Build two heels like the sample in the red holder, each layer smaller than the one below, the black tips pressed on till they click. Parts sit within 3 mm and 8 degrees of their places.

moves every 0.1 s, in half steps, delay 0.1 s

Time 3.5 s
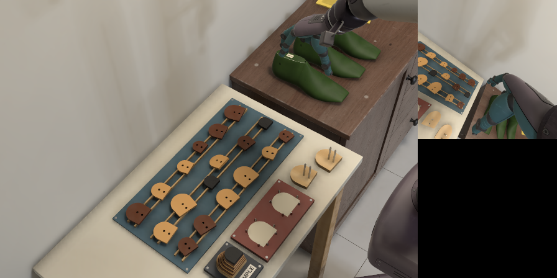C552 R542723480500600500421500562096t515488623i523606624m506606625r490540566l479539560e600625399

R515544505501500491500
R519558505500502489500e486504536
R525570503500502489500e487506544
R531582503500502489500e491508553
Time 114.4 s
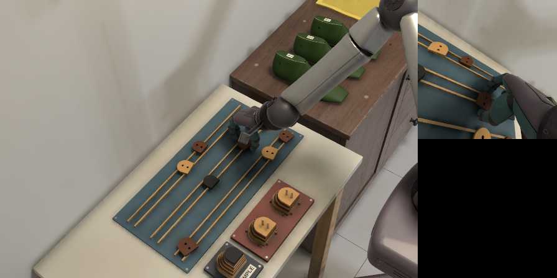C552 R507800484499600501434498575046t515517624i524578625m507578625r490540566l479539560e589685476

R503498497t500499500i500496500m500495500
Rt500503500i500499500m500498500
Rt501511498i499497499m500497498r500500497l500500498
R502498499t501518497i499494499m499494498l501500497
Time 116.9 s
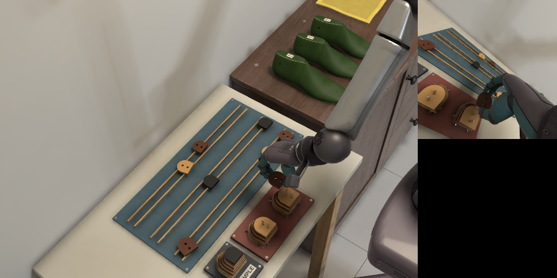C552 R525782440498600502422498562035t515522624i524572625m506572625r490543556l478542551e595671471

R537500464e505510507
R537502464e504514509
R528504472e500516511
R517506483
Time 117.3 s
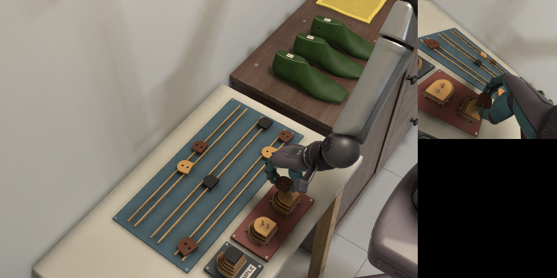C552 R529782436498600501422498562035t515522624i524572625m506572625r490543556l478542551e595672472

R510508492
R505510496499498498500
R504512499
R502514499
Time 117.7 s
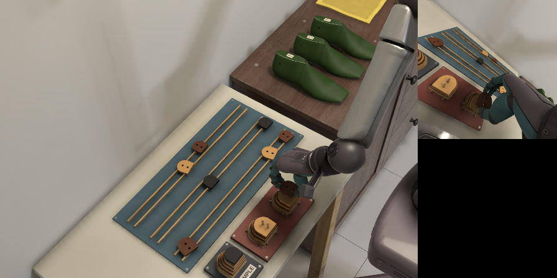C552 R531783434498600501421498562035t515522624i524572625m506572625r490543556l478542551e595674473

R502518499500500500500
R501522497
R502522499
R502520499
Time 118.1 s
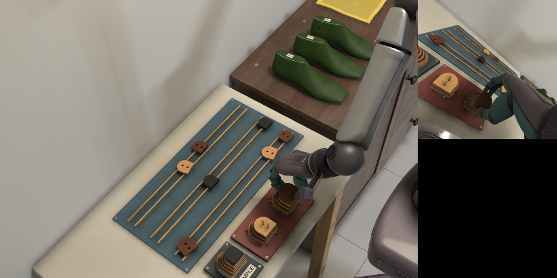C552 R531786434499600500421499561035t515522624i524572625m506572625r490543556l478542551e593677474

hold
R502506499
hold
hold
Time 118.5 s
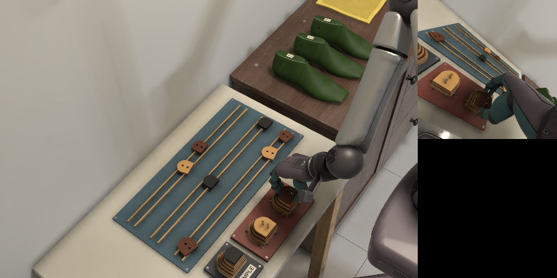C552 R531789434499600500421499562035t515522624i524572625m506572625r490543556l478542551e592680475

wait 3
Rt500510498i499495499m500495499
R502498499t500502500i500499500m500499500
R502496499t500498500i500502500m500502500
R501492497t500497500i500504500m500504500
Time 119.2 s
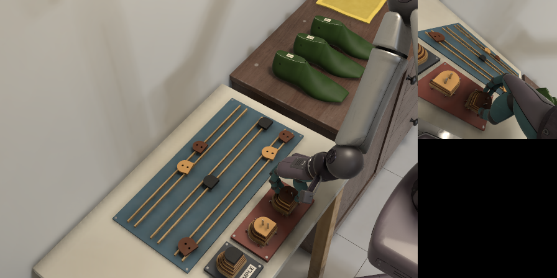C552 R531788434499600501421499562037t515520625i524573625m506573625r490543556l478542551e592680475

R496478495t500496500i500504500m500504500e506482493
R483464490
R447466476500506500500r500499502l500498504
R408478459500510500500m500501500r500498506l500499503e397504479
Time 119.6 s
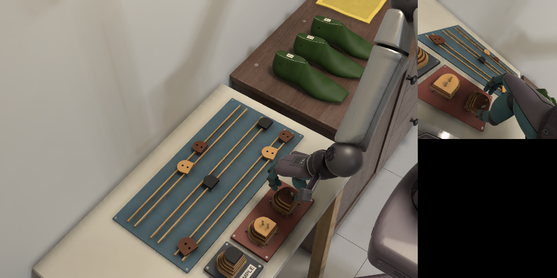C552 R530785433499600500421499562045t515516625i524577625m506577625r490543556l478541551e592678474

R374496443500516500500r500499504l501499506e354534474
R356508435500518500500r500499506l501499504e339550463
R349514429500518500500r500499505l501499504e338556450
R349516429501516502500r500498503l500500502e348558438
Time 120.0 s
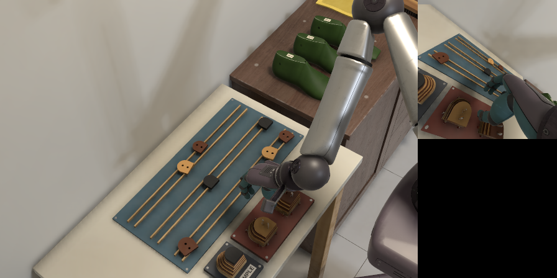C552 R510784425499600500427499568046t515516625i524577625m506577625r490541563l479539558e573680470

R348516427501516502500r500500502l500500501e360558429
R350516431503518501500r500500501e369558421
R355516433502518499500e383556417
R369516440500516500500e401552419
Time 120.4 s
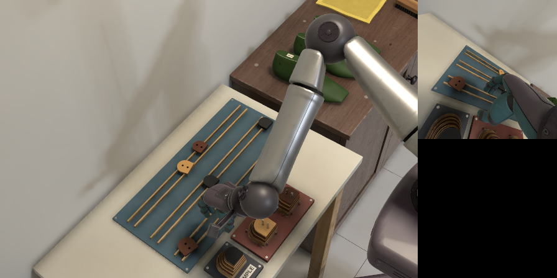C552 R488787415499600501433498574046t515516625i524577625m506578625r490540566l479539559e550689460

R402524455e430546437
R439530471501506502500e452542455
R471526486
hold
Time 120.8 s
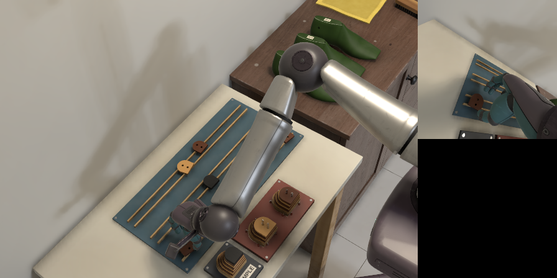C552 R470791407500600502438499579046t515516625i524577625m506578625r490540566l479539559e537697448

R497504499
hold
hold
R503514501
R503530501
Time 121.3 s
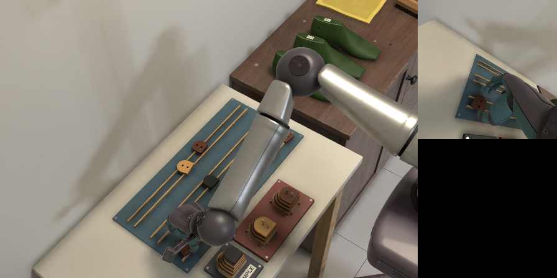C552 R468793406499600502438498579046t515516625i524577625m506578625r490540566l479539559e535699447

R503540501
R503536501
R502524499
hold
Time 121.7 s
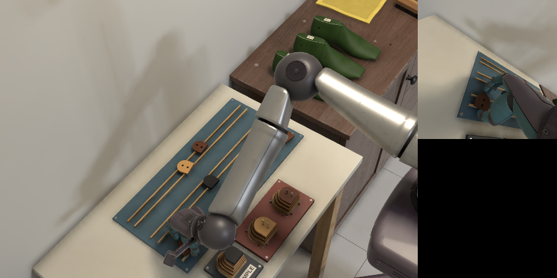C552 R468798406499600502438498579046t515516625i524577625m506578625r490540566l479539559e534702446

hold
hold
hold
R504498500t500505500i500495500m500495500
R505498502
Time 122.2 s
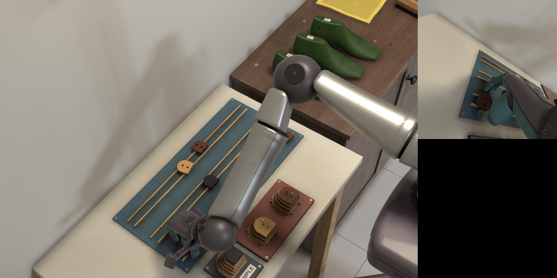C552 R468800406499600502438498579046t515516625i524577625m506578625r490540566l479539559e534703446

Rt500505500i500495500m500495500
Rt500501500i500496500m500495500
R503494501t500506499i500498500m500497499
R504490500t501513497i499496499m500495498r500500497l500500498
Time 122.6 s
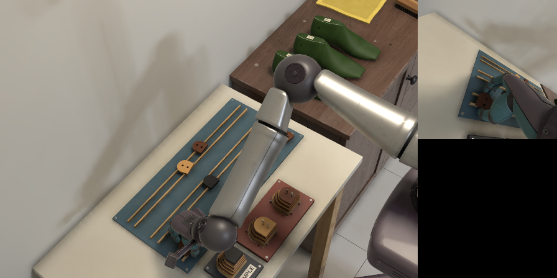C552 R469800406499600502438498579038t515519625i524572625m506572626r490540566l479539559e534703446

R507478501t501519495i499494498m500494497l501500497
R515468505t501517496i499493498r500500497
R540456514500494500500t501517496i499490498m500490497r500500497l501501497
R572450523500488500500t501516497r500500497e552452548
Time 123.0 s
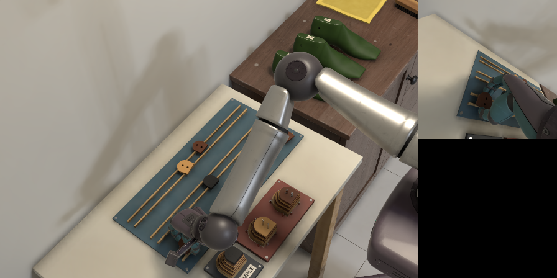C552 R469798407499600502438498579036t516522624i524572625m506573625r490540563l479539557e535701447

R601446533500482500500r500500497l500500498e573442564
R621444538498480501500m499491498r500501497l500500498e590438570
R628444541500478500500e603428569
R631444543500478500500t501518496i499492499r500501498l500501498e613426563
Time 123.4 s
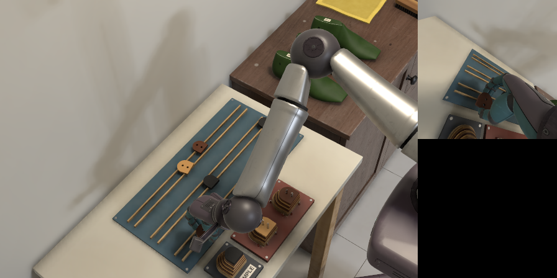C552 R483789411498600502432498574035t515521624i524571625m506572625r490540559l479540554e544692456

R623450539499476498500e616428553
R610458534499478498500e609438543
R583482525i499492498r499501499l500501499
R553504515
